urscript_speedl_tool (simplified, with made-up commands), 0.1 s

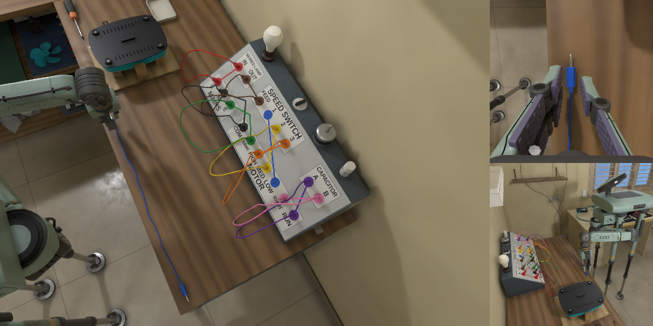R -335 950 554, -11 97 22, 89 0 45, 21. Base. Camera 1008, 9 91 40, 100 -10 0

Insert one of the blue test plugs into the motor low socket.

speedl(in_tool([-0.022, -0.001, 0.073, 0.00, 0.00, 0.00]), a=5)
rq_move(211)
set_base([0.000, 0.000, 0.00])
